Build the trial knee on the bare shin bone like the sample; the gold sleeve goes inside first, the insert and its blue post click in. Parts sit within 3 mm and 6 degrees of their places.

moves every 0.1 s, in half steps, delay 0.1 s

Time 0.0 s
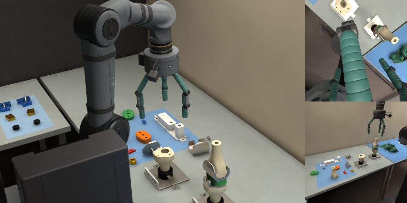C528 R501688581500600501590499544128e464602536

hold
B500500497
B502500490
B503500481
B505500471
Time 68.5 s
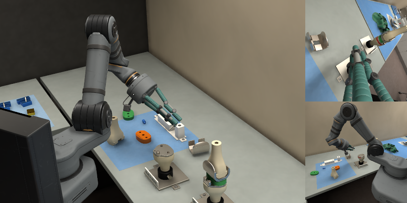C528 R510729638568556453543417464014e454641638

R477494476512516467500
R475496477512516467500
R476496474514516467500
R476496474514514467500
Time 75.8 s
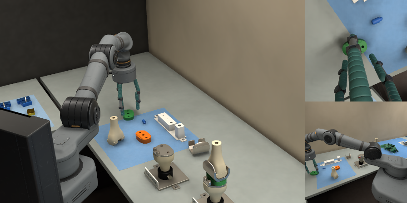C528 R461761727500600501559500419074e449678669

R495536503
R498528500500500500500
R500516500
hold
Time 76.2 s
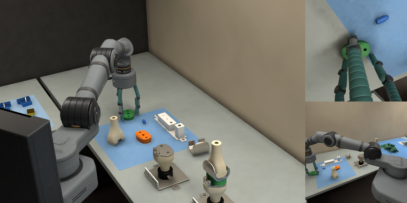C528 R460768727499600501559501419074e450682670

hold
R500500500500500500476
hold
hold
hold
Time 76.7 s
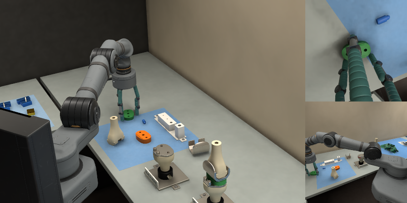C528 R460768727499600501559501419069e450682670

hold
hold
hold
hold
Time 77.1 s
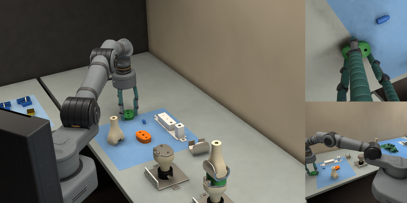C528 R460768727499600501559501419060e450682670

hold
hold
R500474500
R502444498
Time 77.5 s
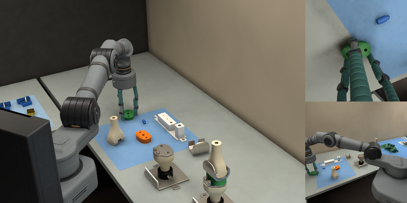C528 R460768727499600501559501419060e450682670

R505418485
R510406469500498500500
R517404452500496500500
R519412435498494500500
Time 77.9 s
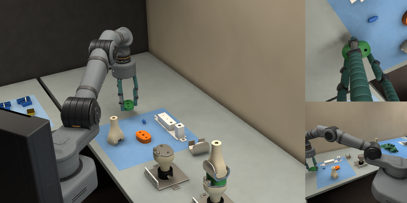C528 R461753725499600502559502419060e450671666

R524424419498492500500e524416430
R526434411496492501500
R529446404496492503500
R530454400498490502500
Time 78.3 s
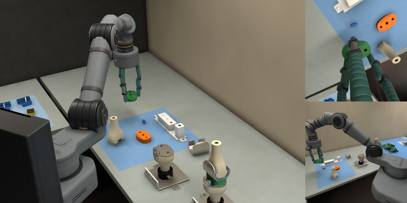C528 R466736709500600502563502423060e454651651

R532460397498490500500
R533466395496492501500
R533472393496492501500
R531478395498490500500
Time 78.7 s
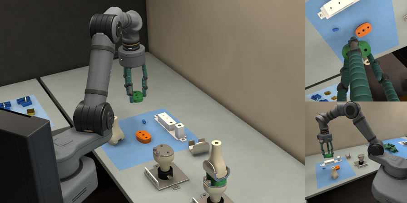C528 R474727687499600502568502427060e459638631

R533482393498490500500
R533484391496490501500
R535488393496490501500
R535494393498490500500
